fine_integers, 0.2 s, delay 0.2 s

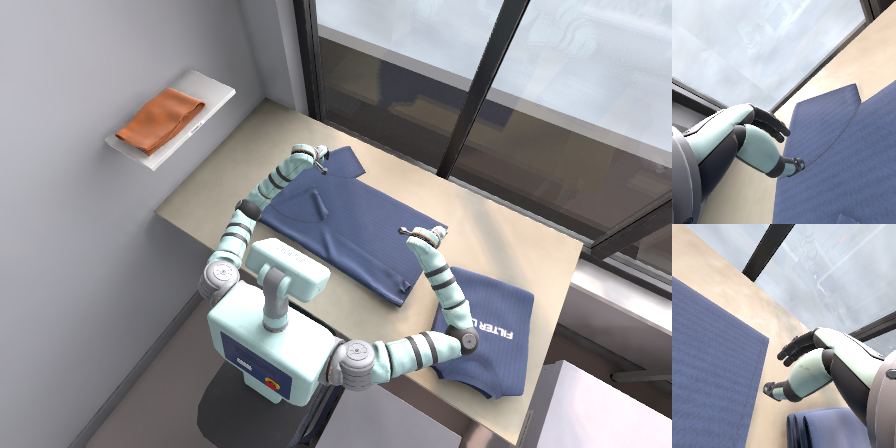R 619 -274 89, 7 -3 -100, 92 -37 8, 36, tips 12 15 104, 18 63 105, 4 63 105. L 727 225 90, 11 1 -99, -99 -10 -11, 36, tips 12 -15 104, 17 -64 105, 4 -64 105. Base. Camera 61 -252 1151, 38 25 -89, 50 -87 -3
61910,-27421,8923,25533,17210,664,3569,1234,1509,10432,1810,6327,10512,364,6349,10522,72667,22545,9026,-22700,20515,-1154,3577,1248,-1528,10447,1745,-6373,10533,351,-6357,10531,0,0,0

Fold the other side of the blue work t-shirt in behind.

62584,-27412,8306,25576,17241,558,3585,1241,1487,10433,1809,6332,10510,365,6353,10518,73338,22533,8314,-22745,20558,-1052,3599,1260,-1505,10448,1742,-6378,10531,353,-6363,10527,6754,-176,-1
